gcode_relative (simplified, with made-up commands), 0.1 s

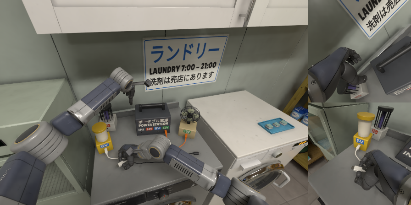R 473 114 881, -25 47 -85, 87 49 2, 4, tips 17 33 107, 19 59 109, 6 45 63, -10 42 56, -22 42 50. L 739 68 1067, 18 3 -98, -98 2 -18, 52, tips 15 -14 125, 21 -80 125, 4 -80 126, -12 -80 121, -28 -83 109. Base. Camera 123 -7 1463, 82 -6 -57, -8 -100 0

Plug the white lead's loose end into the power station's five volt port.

T1 G91 G1 X4.2 Y-6.2 Z3.0 A0.4 B-0.4 C-4.1 S0.0
T2 G91 G1 X0.4 Y-3.6 Z-0.6 A0.0 B0.0 C0.0 S52.0
